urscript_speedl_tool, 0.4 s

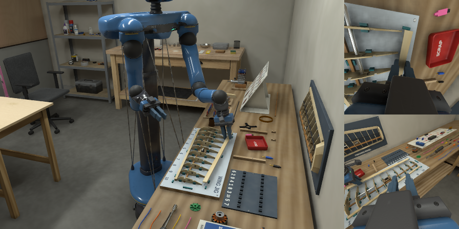R -62 548 1243, 61 34 -71, -76 0 -65, 23. L 281 705 1324, 22 97 -10, 89 -25 -39, 17. Base. Camera 752, -1 40 92, 100 2 0

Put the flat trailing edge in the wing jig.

speedl(in_tool([0.000, 0.000, 0.000, 0.00, 0.00, 0.00]), a=5) # right
rq_move(193) # right
speedl(in_tool([0.000, -0.003, 0.015, 0.00, 0.00, 0.00]), a=5) # left
rq_move(255) # left
set_base([0.000, 0.000, 0.000])
